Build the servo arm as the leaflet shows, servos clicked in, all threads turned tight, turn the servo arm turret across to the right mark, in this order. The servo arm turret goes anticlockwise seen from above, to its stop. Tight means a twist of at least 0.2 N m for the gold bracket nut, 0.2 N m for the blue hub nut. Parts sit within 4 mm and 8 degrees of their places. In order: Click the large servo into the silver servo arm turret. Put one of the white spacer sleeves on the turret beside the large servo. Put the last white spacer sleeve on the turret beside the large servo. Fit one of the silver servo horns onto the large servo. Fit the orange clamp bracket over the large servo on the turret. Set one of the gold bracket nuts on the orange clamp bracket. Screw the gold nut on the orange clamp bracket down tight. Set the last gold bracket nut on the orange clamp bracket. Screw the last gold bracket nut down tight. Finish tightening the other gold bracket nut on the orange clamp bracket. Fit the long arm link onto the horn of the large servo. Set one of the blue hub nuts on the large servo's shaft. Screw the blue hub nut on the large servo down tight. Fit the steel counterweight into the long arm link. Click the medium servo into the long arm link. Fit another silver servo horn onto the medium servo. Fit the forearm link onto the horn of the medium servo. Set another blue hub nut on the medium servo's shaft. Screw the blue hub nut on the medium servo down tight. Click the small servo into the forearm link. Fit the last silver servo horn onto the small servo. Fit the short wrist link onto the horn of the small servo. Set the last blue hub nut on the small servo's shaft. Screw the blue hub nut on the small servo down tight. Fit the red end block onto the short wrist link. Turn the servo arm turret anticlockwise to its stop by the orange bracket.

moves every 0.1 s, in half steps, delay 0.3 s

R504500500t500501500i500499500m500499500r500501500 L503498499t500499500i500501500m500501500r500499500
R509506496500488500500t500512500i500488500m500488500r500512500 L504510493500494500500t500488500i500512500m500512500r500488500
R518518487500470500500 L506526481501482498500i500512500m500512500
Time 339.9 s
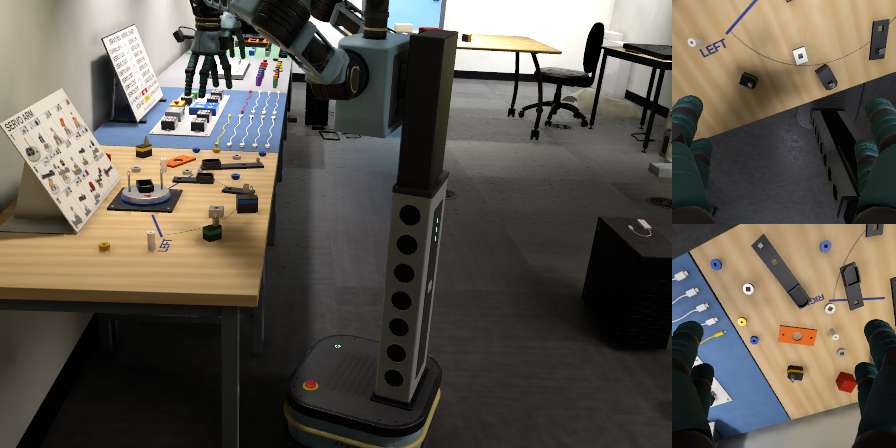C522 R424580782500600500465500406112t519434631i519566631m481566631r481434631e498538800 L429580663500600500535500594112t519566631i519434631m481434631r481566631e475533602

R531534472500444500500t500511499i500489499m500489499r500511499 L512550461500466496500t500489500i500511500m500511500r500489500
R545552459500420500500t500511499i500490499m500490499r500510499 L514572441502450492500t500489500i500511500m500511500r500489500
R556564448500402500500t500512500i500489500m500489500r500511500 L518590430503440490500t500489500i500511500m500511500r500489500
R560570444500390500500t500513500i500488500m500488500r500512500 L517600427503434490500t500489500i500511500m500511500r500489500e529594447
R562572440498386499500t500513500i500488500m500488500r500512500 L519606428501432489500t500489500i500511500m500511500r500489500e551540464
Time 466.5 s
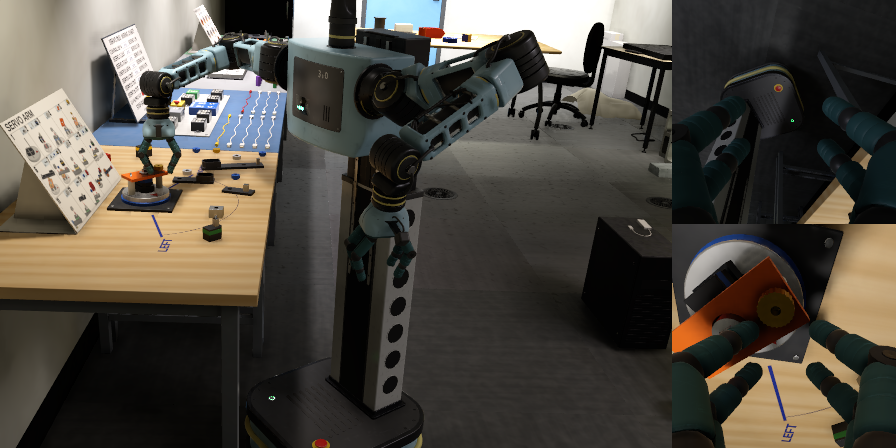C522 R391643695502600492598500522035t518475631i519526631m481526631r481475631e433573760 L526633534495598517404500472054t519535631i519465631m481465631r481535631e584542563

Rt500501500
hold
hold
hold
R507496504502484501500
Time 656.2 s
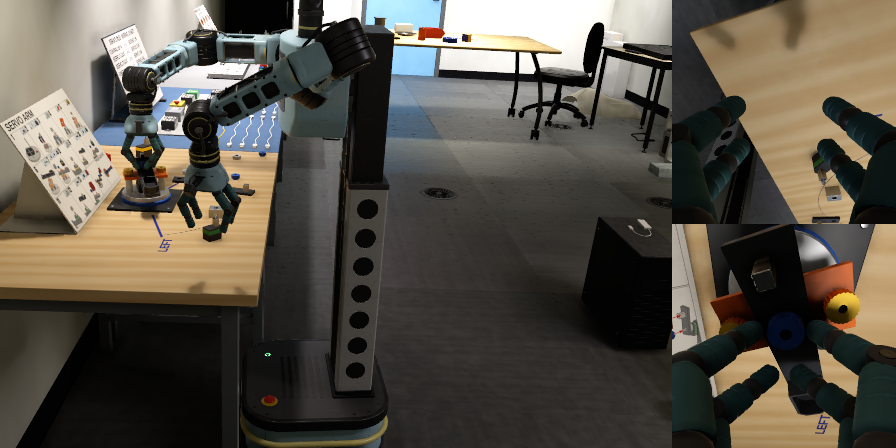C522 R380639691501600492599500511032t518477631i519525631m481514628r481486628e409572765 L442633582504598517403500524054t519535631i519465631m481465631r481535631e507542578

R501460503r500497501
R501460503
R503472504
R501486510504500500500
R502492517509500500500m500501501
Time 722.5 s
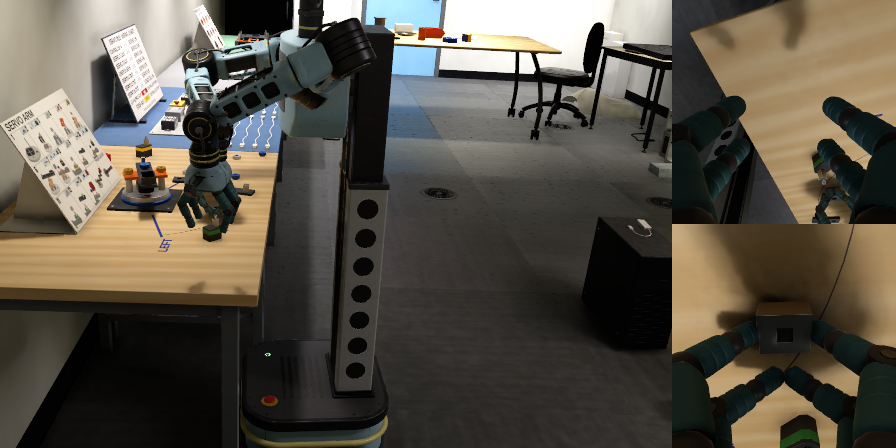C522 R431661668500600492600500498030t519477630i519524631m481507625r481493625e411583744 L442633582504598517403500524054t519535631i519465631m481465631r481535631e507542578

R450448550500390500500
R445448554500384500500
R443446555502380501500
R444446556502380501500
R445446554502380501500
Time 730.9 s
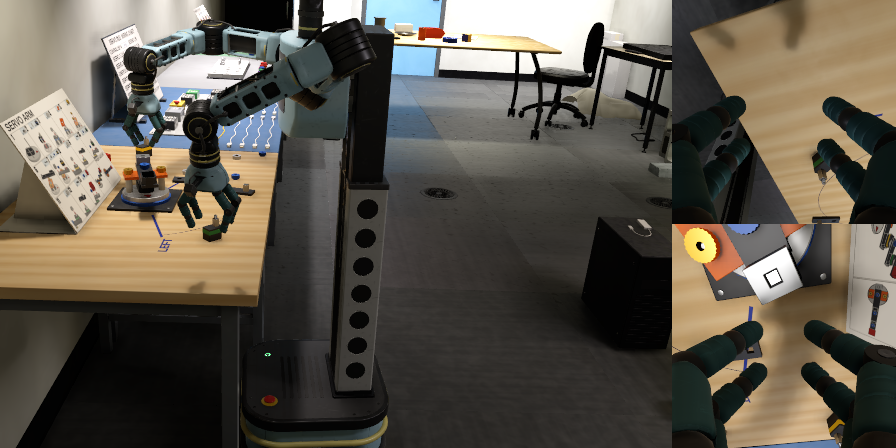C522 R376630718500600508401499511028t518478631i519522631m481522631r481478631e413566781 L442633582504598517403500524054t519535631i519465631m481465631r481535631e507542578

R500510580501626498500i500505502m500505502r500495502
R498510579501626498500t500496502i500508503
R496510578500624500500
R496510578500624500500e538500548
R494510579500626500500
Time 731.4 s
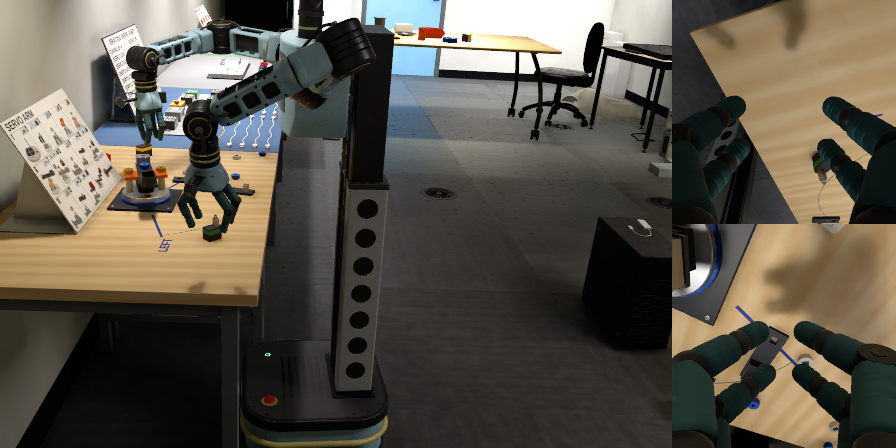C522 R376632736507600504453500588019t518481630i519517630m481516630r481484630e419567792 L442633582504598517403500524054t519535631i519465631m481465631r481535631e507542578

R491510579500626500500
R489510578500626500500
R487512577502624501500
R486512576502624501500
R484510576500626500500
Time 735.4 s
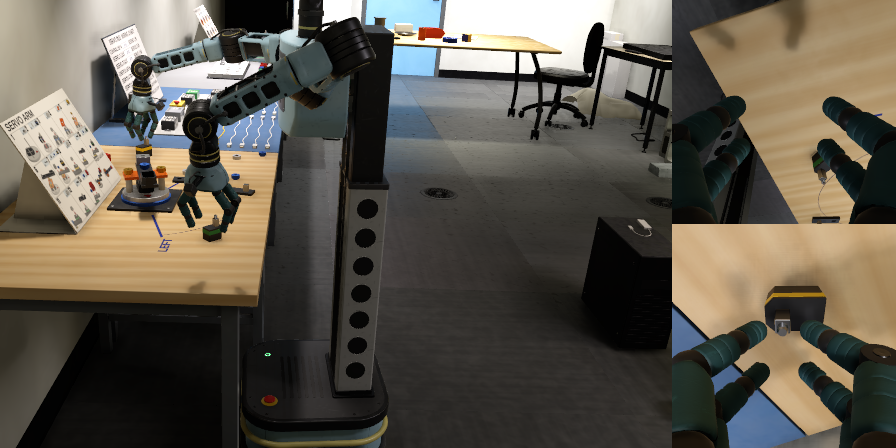C522 R350651804493600504450500413023t518480631i519519631m481519631r481480631e428574804 L442633582504598517403500524054t519535631i519465631m481465631r481535631e507542578

hold
hold
Rt500505500i500495500m500494500r500505500
R502498501
Rt500505500i500495500m500494500r500505500
Rt500505500i500495500m500494500r500506500
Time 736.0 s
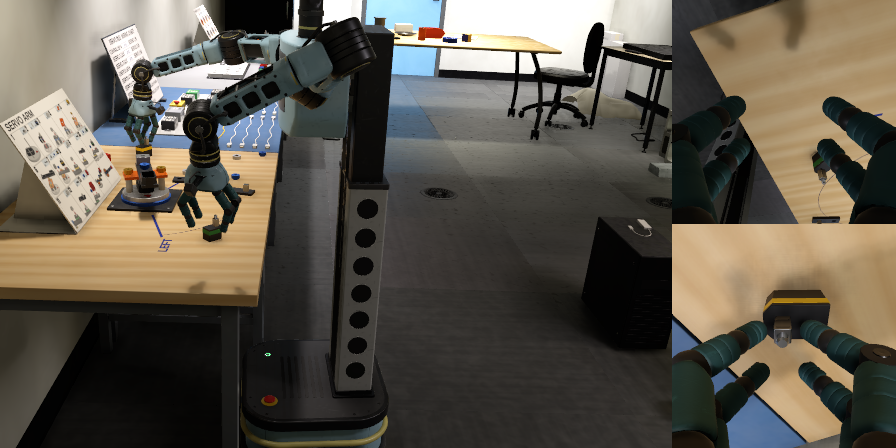C522 R351653804493600504451500413023t518481631i519519631m481519631r481481631e428576803 L442633582504598517403500524054t519535631i519465631m481465631r481535631e507542578

Rt500505500i500495500m500494500r500505500
Rt500505500i500495500m500494500r500505500
R502500501t500500499i500500499m500494500r500506500
Rt500499499i500500499m500495500r500505500
R502500501t500502499i500497499m500499499r500501499
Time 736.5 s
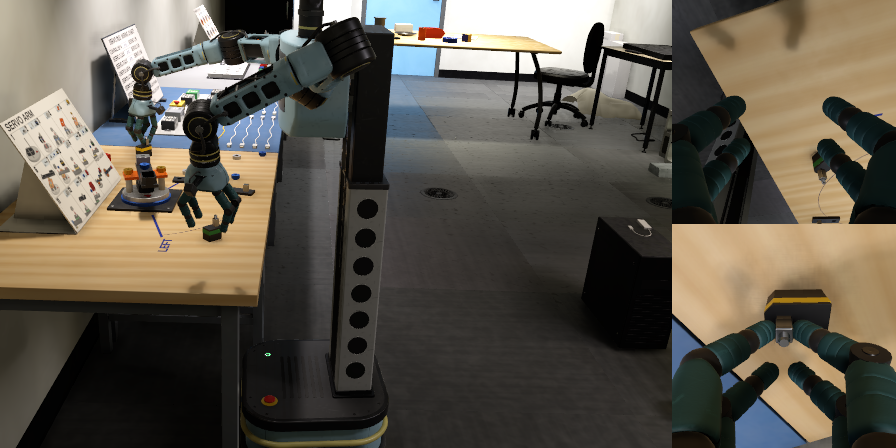C522 R351653804493600504451500413009t518488632i519513632m481510631r481489631e428576803 L442633582504598517403500524054t519535631i519465631m481465631r481535631e507542578

Rt500509497i500488496m500491495r500508495
Rt500514495i500480492m500483491r500516491
Rt500516493i500476488m500479488r500521488
R503496499i500476488r500520489
R507480495500496500500
R515462485500488500500
R540456460500460500500
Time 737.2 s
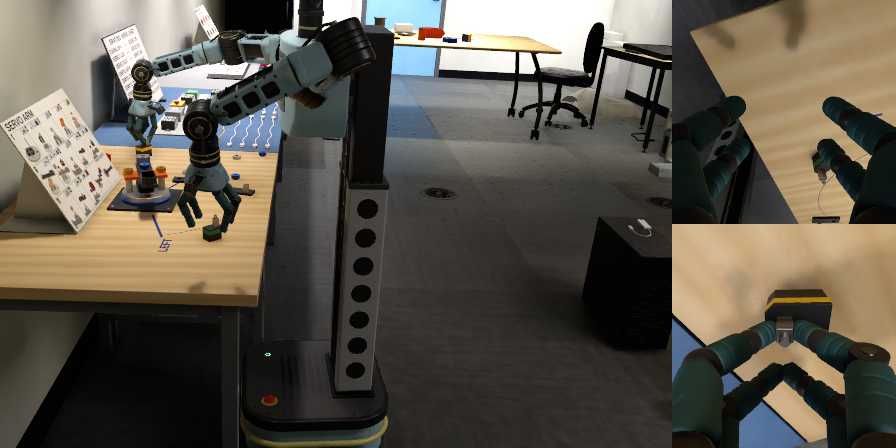C522 R351653804493600504451500413006t518490631i519512631m481504630r481494630e428576803 L442633582504598517403500524054t519535631i519465631m481465631r481535631e507542578

R566458433500428500500
R590462410500400500500
R600462395500386500500
R601462386501378498500e552484535
R596462382499376497500e536484522 Le496498500
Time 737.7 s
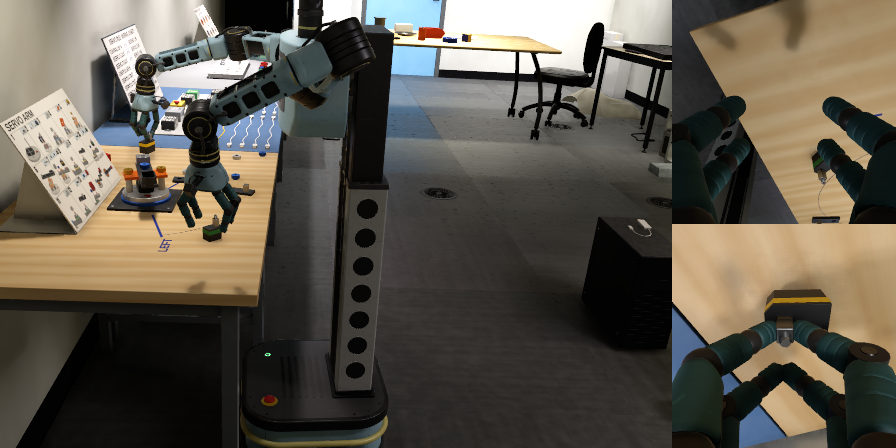C522 R355647799492600503467500406006t518490631i519512631m481504630r481494630e433573808 L442633582504598517403500524054t519535631i519465631m481465631r481535631e507542578

R589462378499374497500
R582464374499374497500
R576462373499374497500
R568462371499372497500
R561462367499372497500
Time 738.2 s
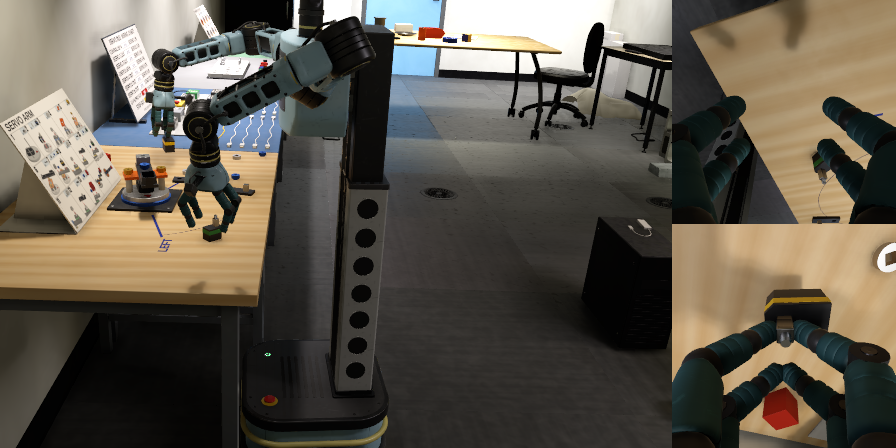C522 R374640776492600497547501412006t518490631i519512631m481504630r481494630e444569815 L442633582504598517403500524054t519535631i519465631m481465631r481535631e507542578

R553462365499372497500e439478458
R546462361499374497500
R539462362499374497500
R532462358499374497500
R524462356499374497500
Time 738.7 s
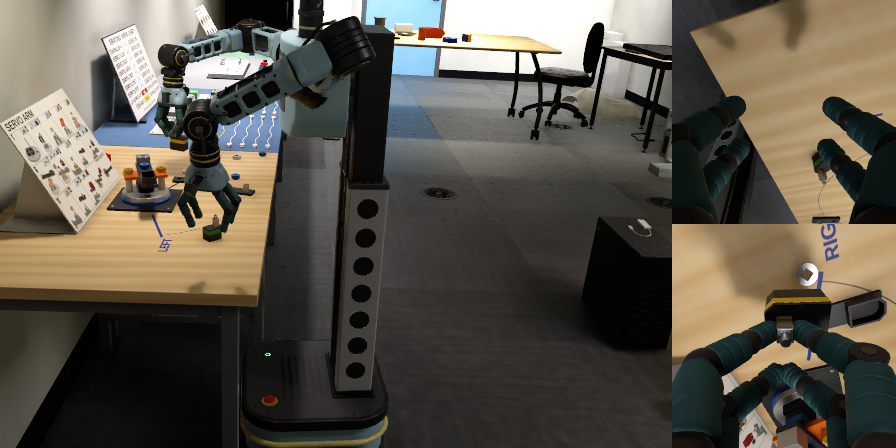C522 R388632750498600493598501481006t518490631i519512631m481504630r481494630e438568812 L442633582504598517403500524054t519535631i519465631m481465631r481535631e507542578

R517464352498374499500
R511466351498374499500
R504472347498374499500
R497478346498376499500e443490346
R491490349498380499500
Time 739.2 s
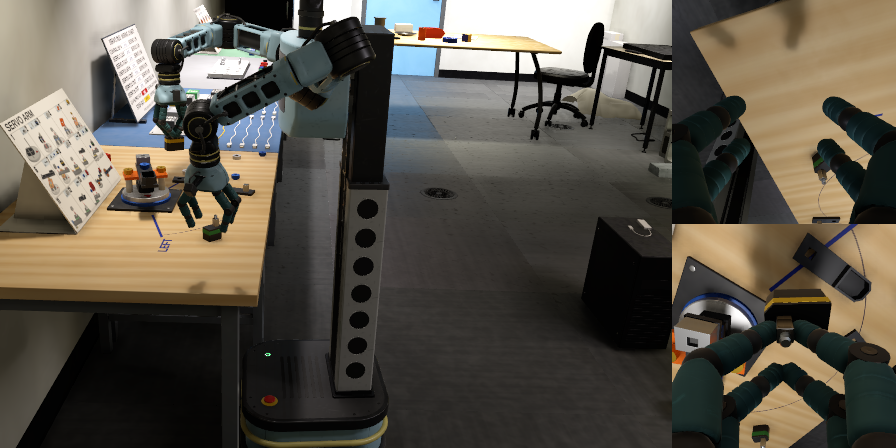C522 R394625721505600495577499564006t518490631i519512631m481504630r481494630e421563794 L442633582504598517403500524054t519535631i519465631m481465631r481535631e507542578

R487498356497386501500
R486502379497404501500
R490504406497424501500
R494502444497454501500
R496500473
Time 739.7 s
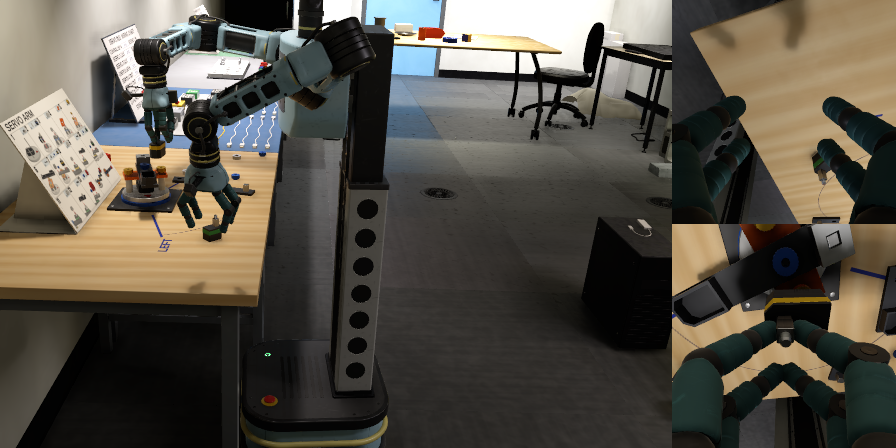C522 R393621690509600501501498600006t518490631i519512631m481504630r481494630e409562763 L442633582504598517403500524054t519535631i519465631m481465631r481535631e507542578

R499500493498492504500
hold
hold
hold
R504500489
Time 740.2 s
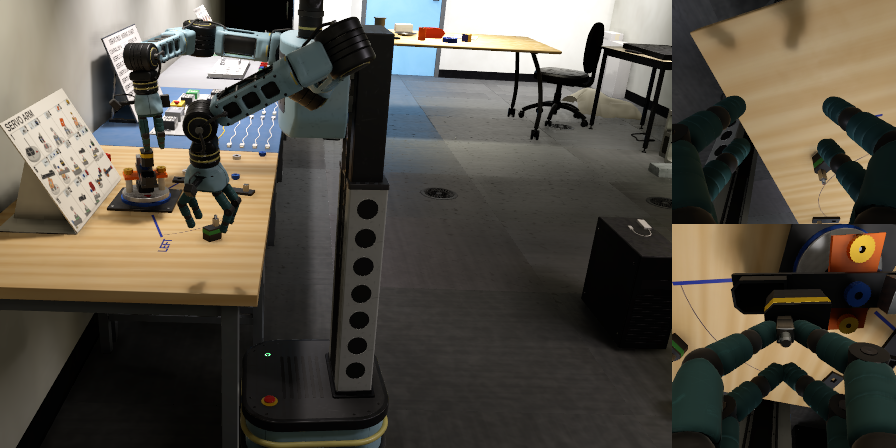C522 R391622678508600504467499594006t518490631i519512631m481504630r481494630e409563749 L442633582504598517403500524054t519535631i519465631m481465631r481535631e507542578

R509504475502500501500
R515506460504500502500
R517508457
R515512465504500502500
R510514478
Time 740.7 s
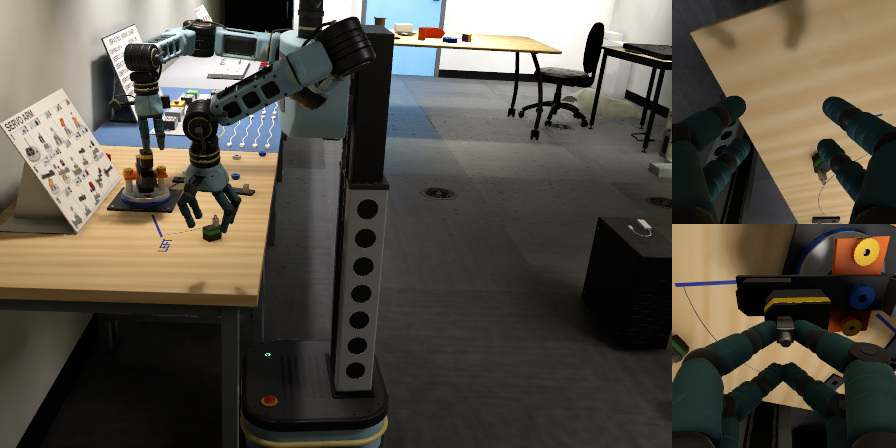C522 R391622677507600504467499594006t518490631i519512631m481504630r481494630e409564748 L442633582504598517403500524054t519535631i519465631m481465631r481535631e507542578

R507512492
hold
hold
hold
Rt500514494i500475487
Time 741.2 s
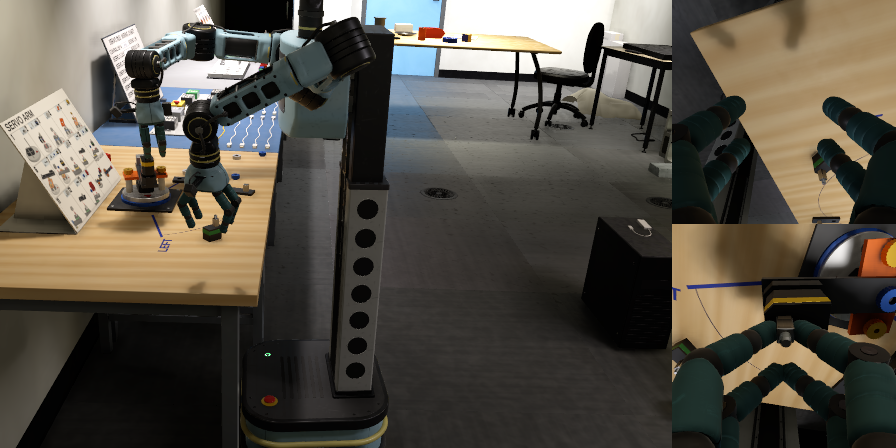C522 R394625669507600506467496594006t518490631i519512631m481504630r481494630e410565740 L442633582504598517403500524054t519535631i519465631m481465631r481535631e507542578

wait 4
R500498504
hold
hold
hold
R504500502
R506502501
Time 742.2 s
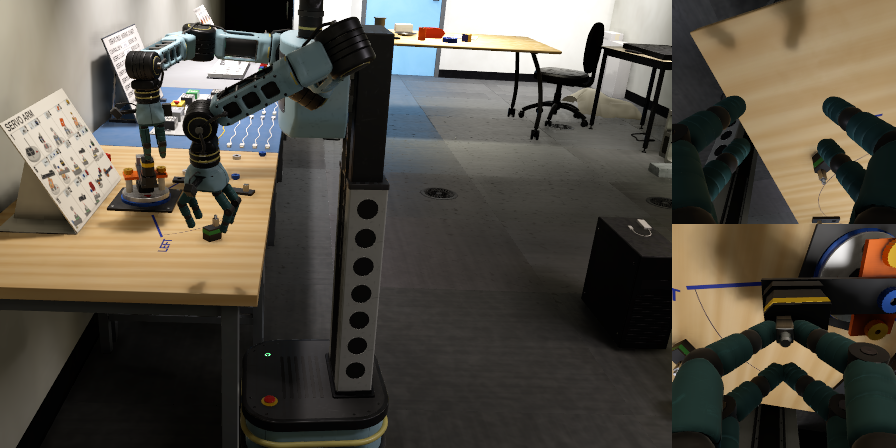C522 R394625669507600506467497594006t518490631i519512631m481504630r481494630e410565740 L442633582504598517403500524054t519535631i519465631m481465631r481535631e507542578

R506510501
R504516500
R504516502
hold
hold
hold
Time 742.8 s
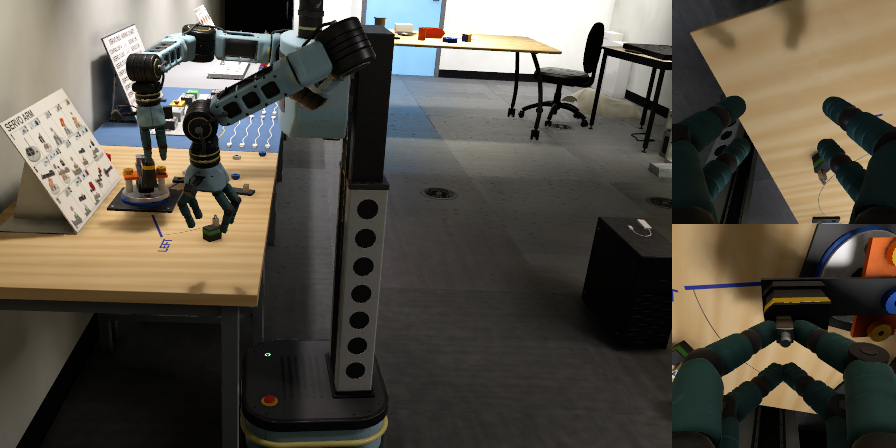C522 R394626669507600506467496594006t518490631i519512631m481504630r481494630e410566740 L442633582504598517403500524054t519535631i519465631m481465631r481535631e507542578

hold
R504502505500496500500
R508508507500492500500
R510512507500490500500
R508514507500492500500
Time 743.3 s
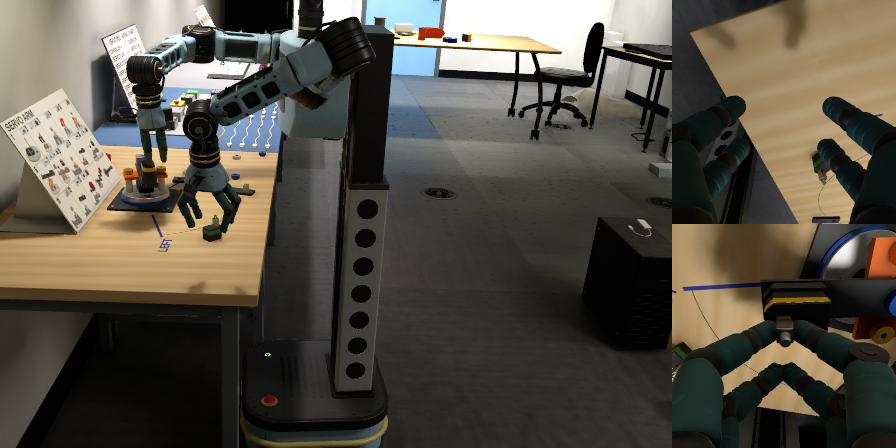C522 R394628669507600506467496594006t518490631i519512631m481504630r481494630e410566740 L442633582504598517403500524054t519535631i519465631m481465631r481535631e507542578

R506516506
R505520503
R504522502
R503526504
R501524503
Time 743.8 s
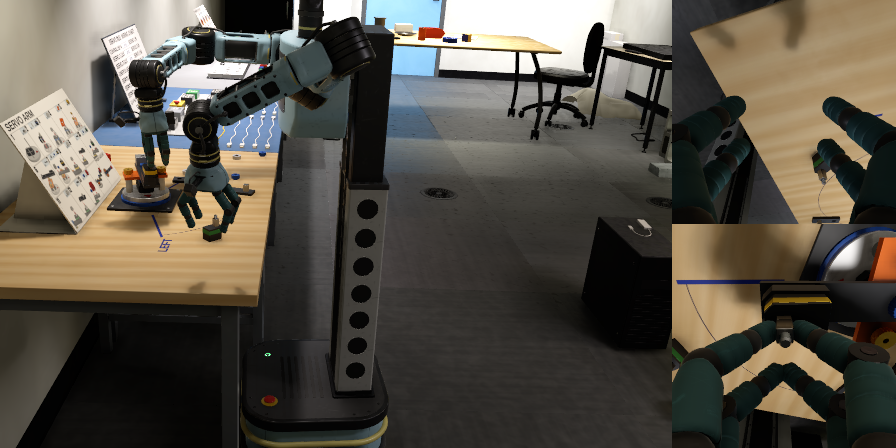C522 R395630670506600506462497592006t518490631i519512631m481504630r481494630e410567741 L442633582504598517403500524054t519535631i519465631m481465631r481535631e507542578

R501522503t500515493i500476488
hold
hold
R501512503
R500502504
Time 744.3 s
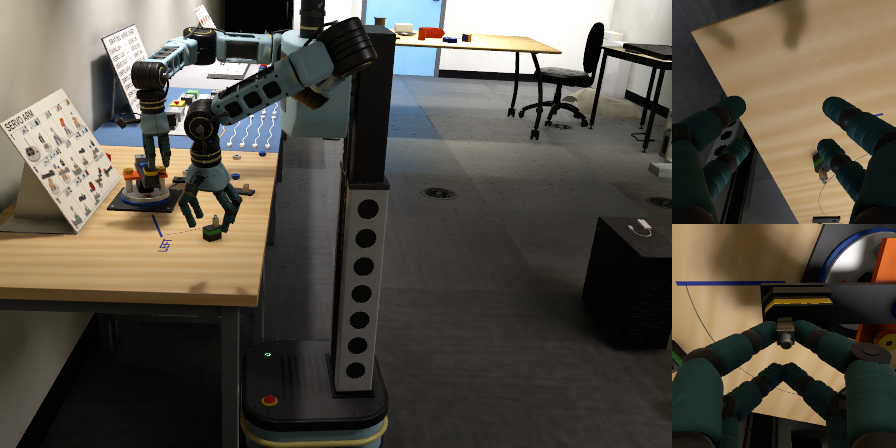C522 R395631670505600506462497592006t518490630i519512631m481504630r481494630e410568741 L443633582504598517403500524054t519535631i519465631m481465631r481535631e507542578

R500492504
R501486503
R503486504
hold
hold
hold
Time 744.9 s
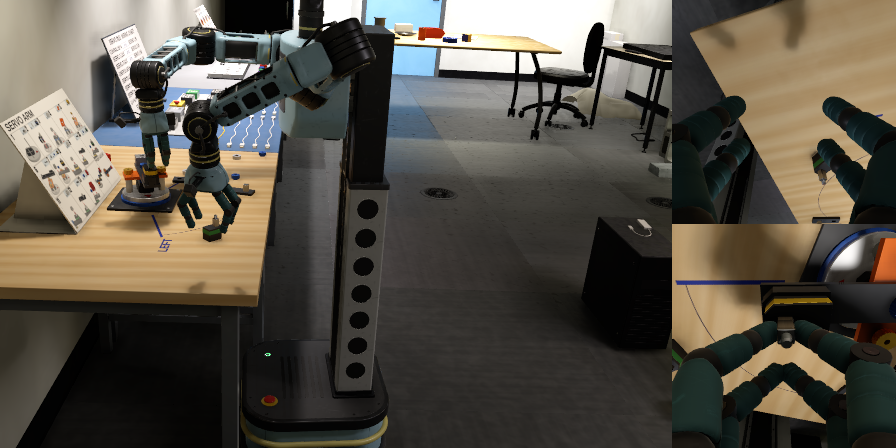C522 R395630670506600506462496592006t518490630i519512631m481504630r481494630e410567741 L442633582504598517403500524054t519535631i519465631m481465631r481535631e507542578

R504494502t500512495i500482491m500485492r500515492
Rt500504499i500493498m500495498r500505498
Rt500499500i500501500m500501500r500499500
R504496502t500497500i500503500m500503500r500497500
Rt500495499i500505499m500505499r500495499
Rt500492500i500507499m500511500r500491500
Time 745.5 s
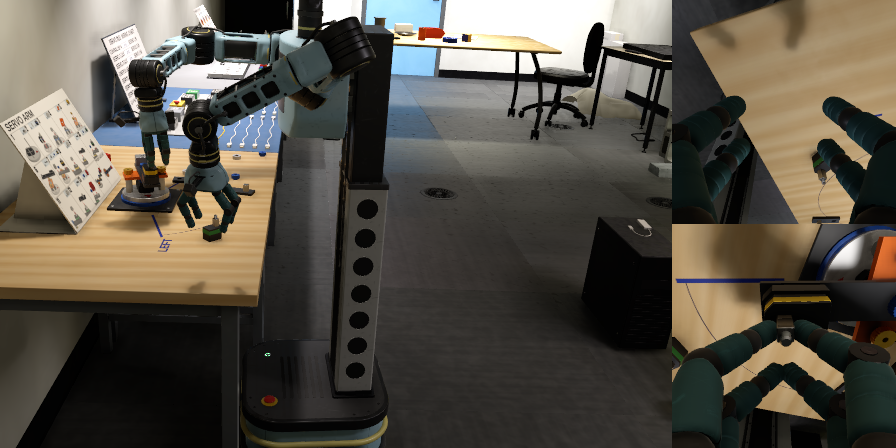C522 R395630670507600507462496592008t519489631i519513632m481505631r481493630e410567741 L442633582504598517403500524054t519535631i519465631m481465631r481535631e507542578

Rt500495500i500504499m500511500
Ri500501500m500508501r500494501
R501498503
R501486503
R501472503m500501500r500499500
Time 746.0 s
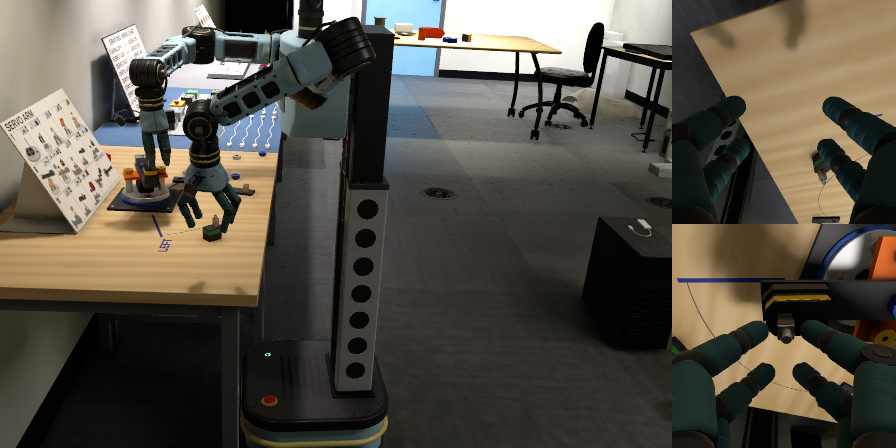C522 R395629670506600507462496592022t519481631i519520631m481516631r481484630e410567741 L442633582504598517403500524054t519535631i519465631m481465631r481535631e507542578

R504460502r500499500
R504456502
R504466502
hold
hold
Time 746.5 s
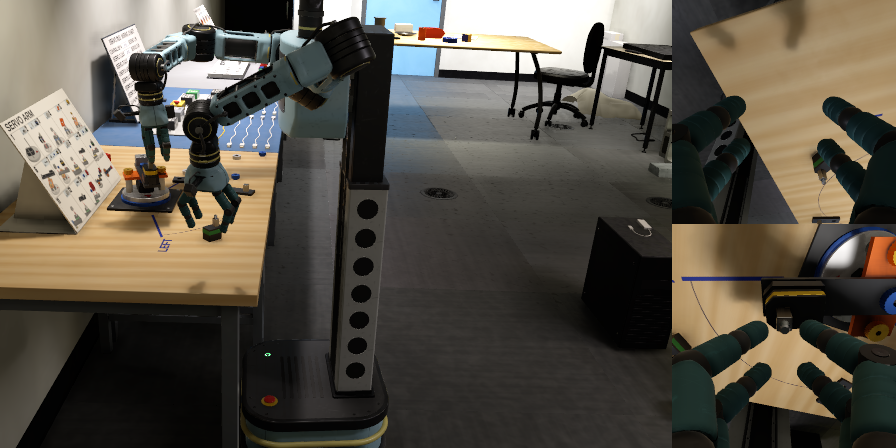C522 R395626670506600507462496592021t519481631i519519631m481518631r481482631e410565741 L442633582504598517403500524054t519535631i519465631m481465631r481535631e507542578

hold
hold
R510494519500502500500t500491500i500509500m500510500r500490500
R519492540500506500500
R533502573500512500500
R541518600500516500500t500497500
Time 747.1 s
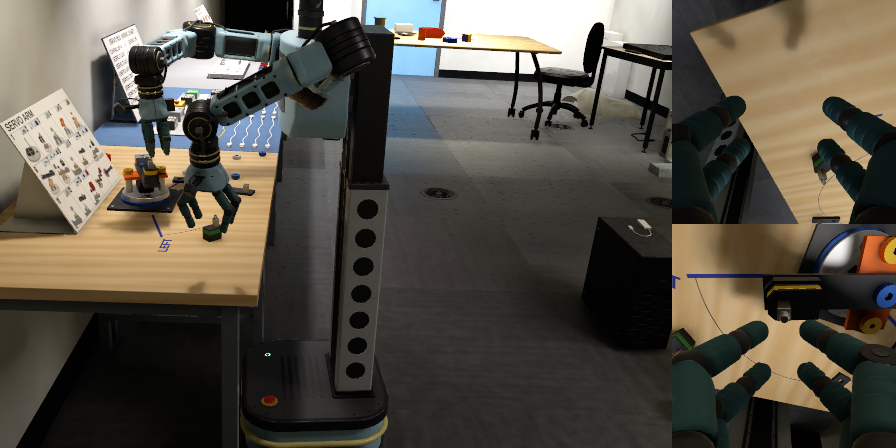C522 R395622670506600507462496592022t519481631i519519631m481519631r481481631e410563741 L442633582504598517403500524054t519535631i519465631m481465631r481535631e507542578

R545536622498520499500m500501500
R544548636498522499500
R542554641499524497500
R535556644499526497500e532516634
R527556647499526497500
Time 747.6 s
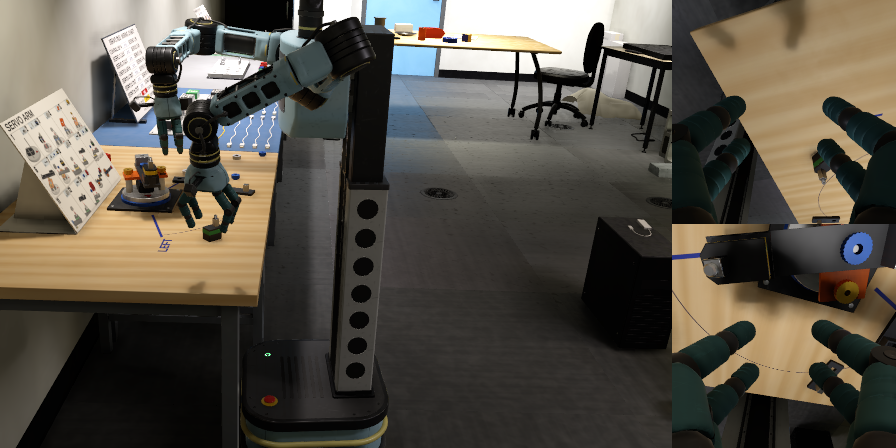C522 R402625687506600505471497596039t519472631i519528631m481528631r481472631e409563757 L442633582504598517403500524054t519535631i519465631m481465631r481535631e507542578

R517556648499526497500
R510556649501526498500
R501556649501524498500
R492556648501524498500
R484556646500524500500
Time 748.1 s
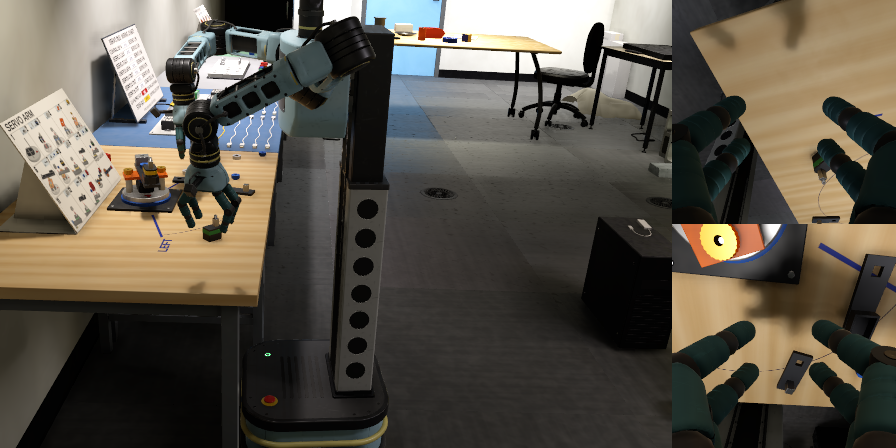C522 R407636715507600502488499599040t519472631i519528631m481528631r481472631e416567786 L442633582504598517403500524054t519535631i519465631m481465631r481535631e507542578

R477554642500524500500
R475550634500522500500
R474542614500518500500
R480532587502514501500
R486520554
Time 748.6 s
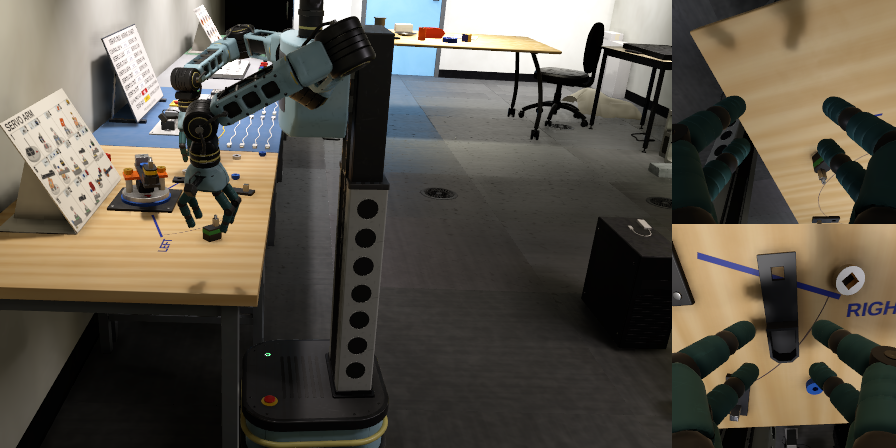C522 R404647744508600500505500600040t519472631i519528631m481528631r481472631e433572808 L442633582504598517403500524054t519535631i519465631m481465631r481535631e507542578

R495510527502504501500
hold
R501500503
hold
hold
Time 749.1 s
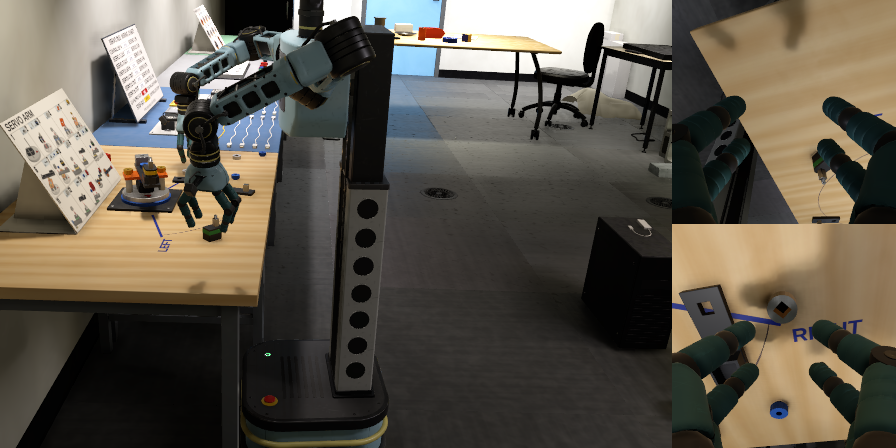C522 R400653758508600499513500599040t519472631i519528631m481528631r481472631e442573815 L442633582504598517403500524054t519535631i519465631m481465631r481535631e507542578

hold
hold
R501500498
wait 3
R503512499
R503524499e489498494
R504538497e488502493
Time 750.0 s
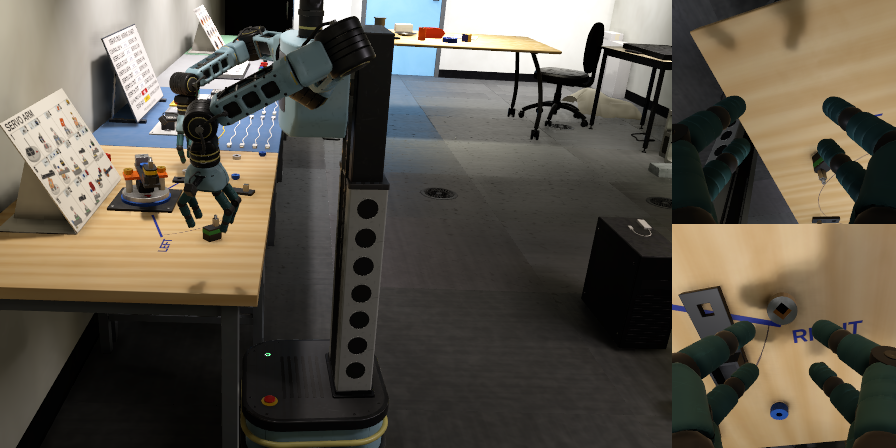C522 R400653758508600499513500599040t519472631i519528631m481528631r481472631e442573814 L442633582504598517403500524054t519535631i519465631m481465631r481535631e507542578

R503544499
R503542499
R503536499
R504524500
hold
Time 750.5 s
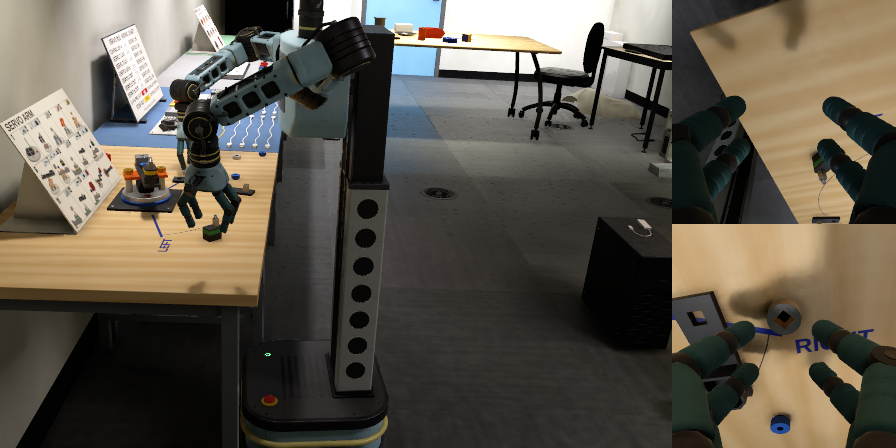C522 R400658758508600499513500599040t519472631i519528631m481528631r481472631e440574813 L442633582504598517403500524054t519535631i519465631m481465631r481535631e507542578

R502504501
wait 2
Rt500506500i500493500m500494500r500506500
Rt500512500i500487500m500488500r500512500
R501500503t500512500m500488500
Rt500502500i500496499m500496500r500503500
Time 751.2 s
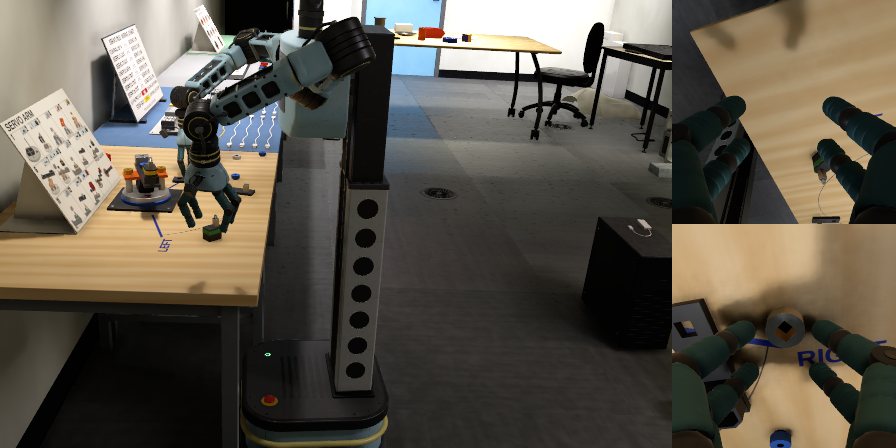C522 R400663758508600499513500599040t519472631i519528631m481528631r481472631e439575812 L442633582504598517403500524054t519535631i519465631m481465631r481535631e507542578

Rt500504498i500491496m500494497r500506498
Rt500508496i500484493m500489495r500511495
R502496501t500510496i500483494m500488495r500512495
R503478495t500512496i500483494m500490496r500511496
R502458483500502500500r500506498
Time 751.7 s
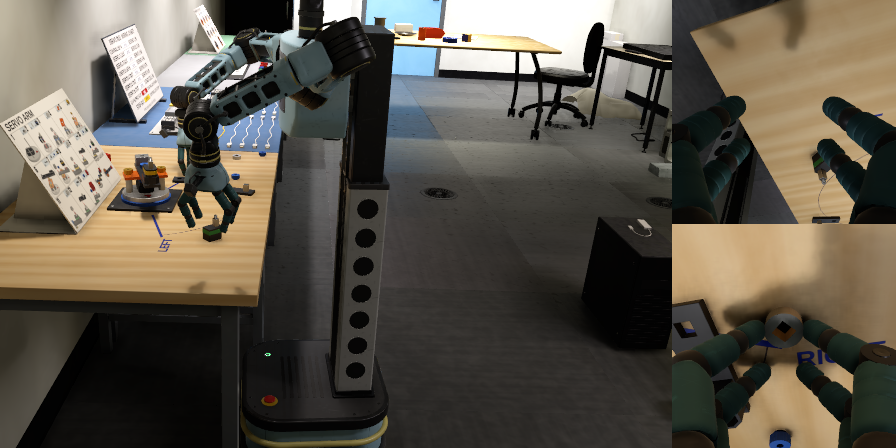C522 R400663758508600499513500599024t519480631i519520631m481517631r481482631e439575812 L442633582504598517403500524054t519535631i519465631m481465631r481535631e507542578

R501442453500506500500m500497499r500503499
R500434420498510499500t500511497
R499432390498514499500
R498432374498516499500
R499432365500516500500e419478424
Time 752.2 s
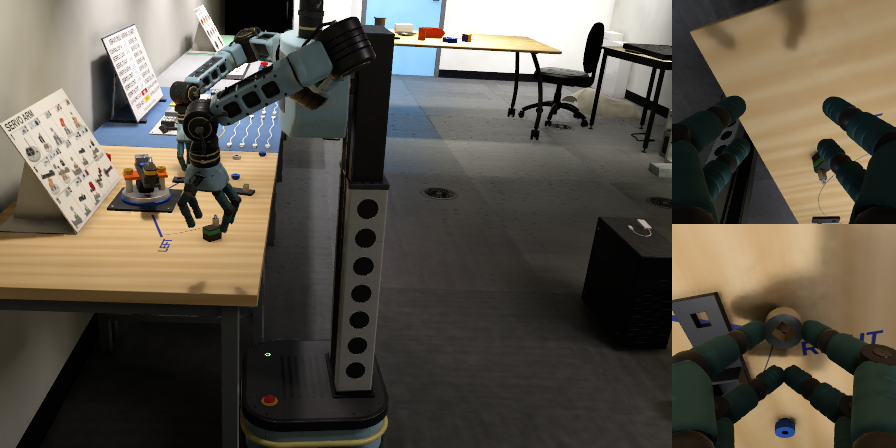C522 R400659756508600499513500599022t519481630i519519631m481506626r481493626e439574812 L442633582504598517403500524054t519535631i519465631m481465631r481535631e507542578

R498434362500516500500e419476410
R499434360498516499500e423476403
R500436361498516499500e431476396 Le501504498
R500434361498518499500
R500436361497518501500
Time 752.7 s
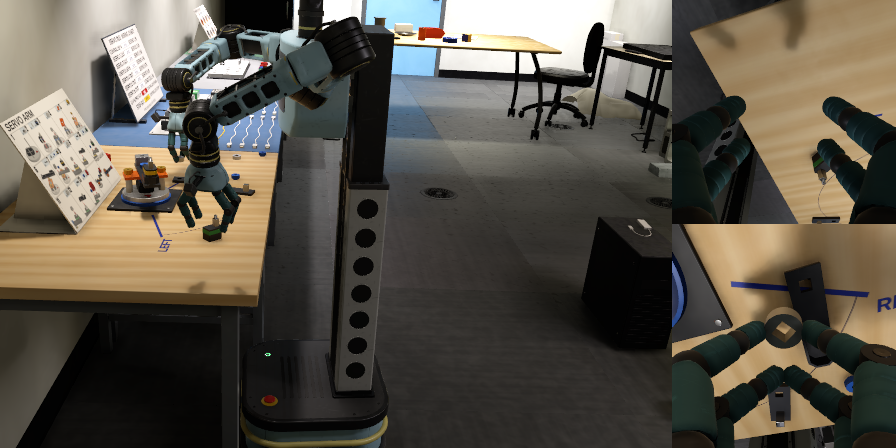C522 R400644730508600498524500597022t519481631i519519631m481506626r481493626e425571800 L442633582504598517403500524054t519535631i519465631m481465631r481535631e507542578

R500434361497518501500
R499436363497516501500
R499436368497516501500
R500440375497514501500
R500450395497512501500
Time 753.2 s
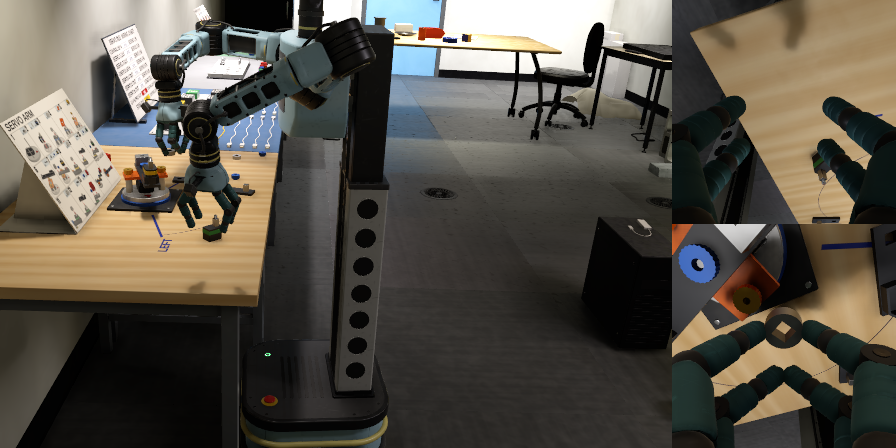C522 R399631702508600497536500593022t519481631i519519631m481506626r481493626e412566777 L442633582504598517403500524054t519535631i519465631m481465631r481535631e507542578

R500462420499510502500
R501476453
hold
hold
hold
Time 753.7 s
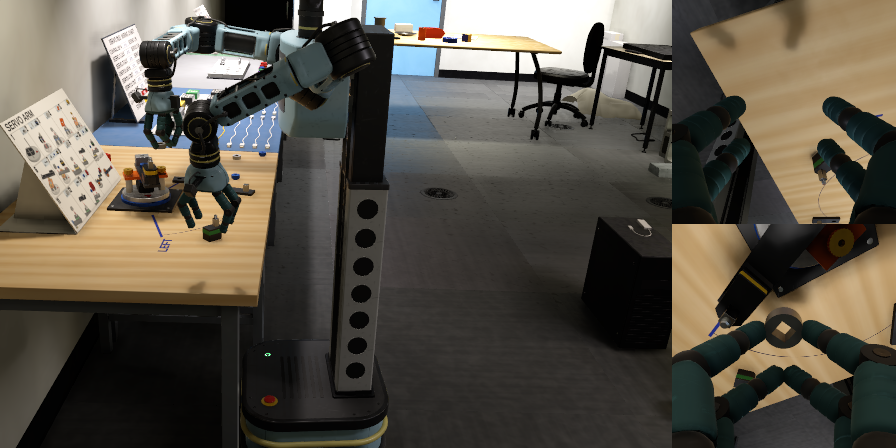C522 R399620677508600497545499589022t519481631i519519631m481506626r481493626e409562755 L442633582504598517403500524054t519535631i519465631m481465631r481535631e507542578

hold
hold
hold
hold
hold
hold
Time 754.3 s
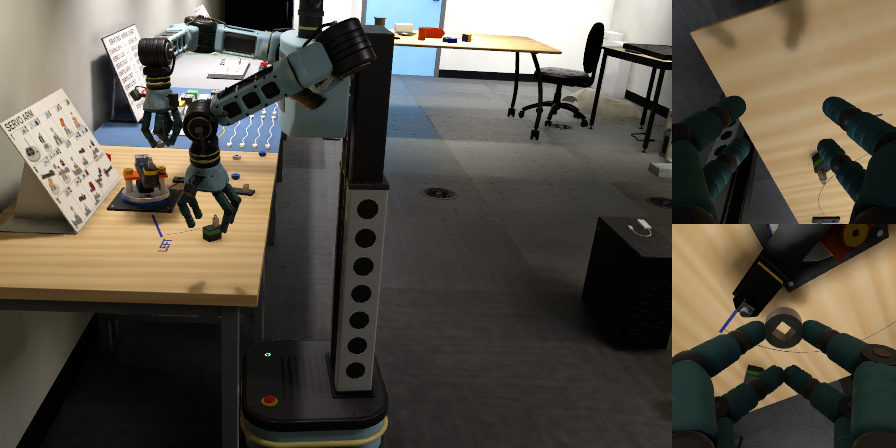C522 R399619674507600496546500589022t519481631i519519631m481506626r481493626e409561752 L442633582504598517403500524054t519535631i519465631m481465631r481535631e507542578

R492506486
R482512470
R479518459500498500500
R480522462
R487526474
R493526487
R499518497
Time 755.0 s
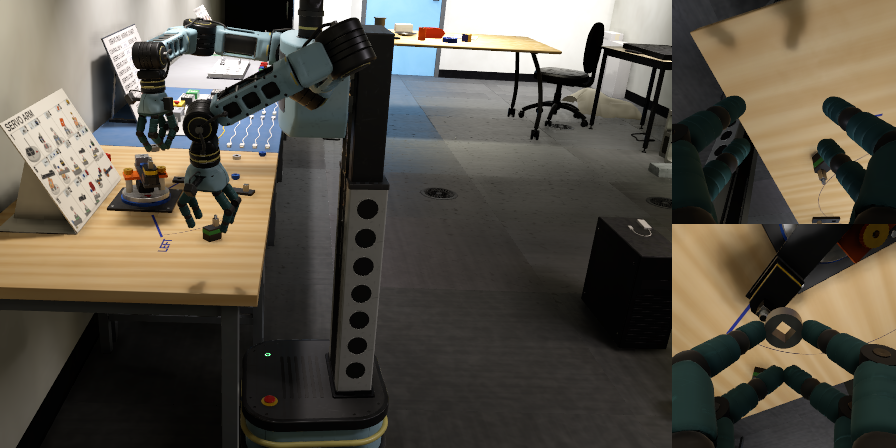C522 R396621669508600497545500589022t519481631i519519631m481506626r481493626e409562747 L442633582504598517403500524054t519535631i519465631m481465631r481535631e507542578

R502510501
hold
hold
hold
R504500502
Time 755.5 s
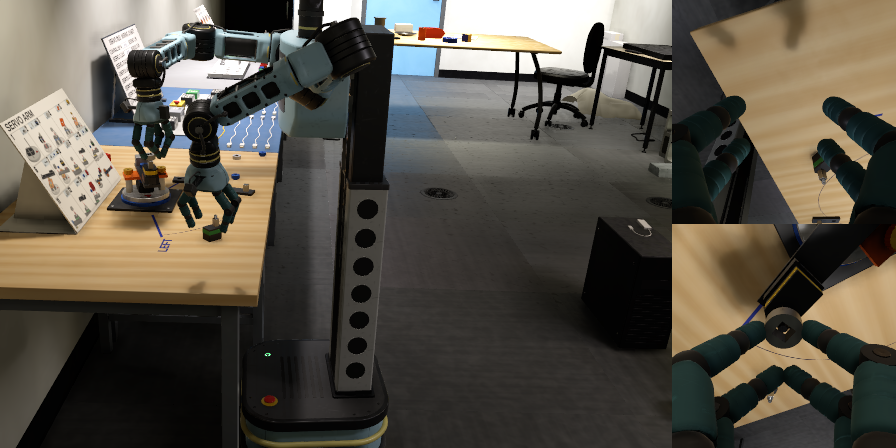C522 R394625667508600496545500589022t519481631i519519631m481506626r481493626e410565743 L442633582504598517403500524054t519535631i519465631m481465631r481535631e507542578

R504502502
R504510502
R504516502
R502514501
hold
R501504503
hold
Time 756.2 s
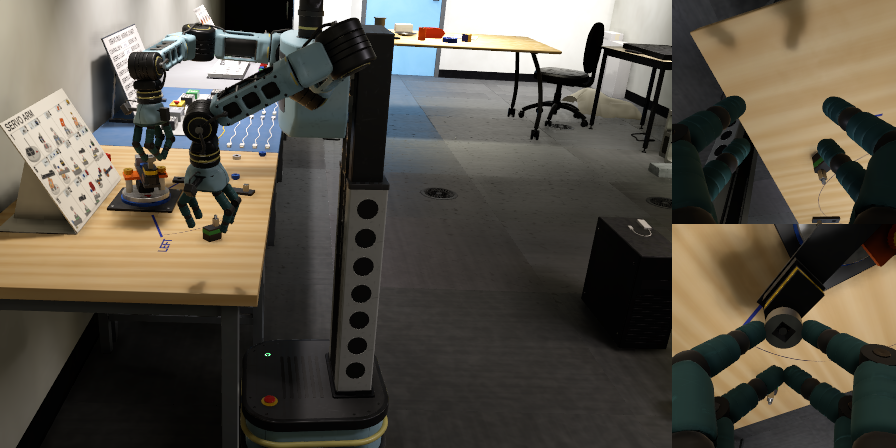C522 R395626667507600496545500589022t519481631i519519631m481506626r481493626e410566743 L442633582504598517403500524054t519535631i519465631m481465631r481535631e507542578

hold
R501508503
R501516503
R503520504
R503518504
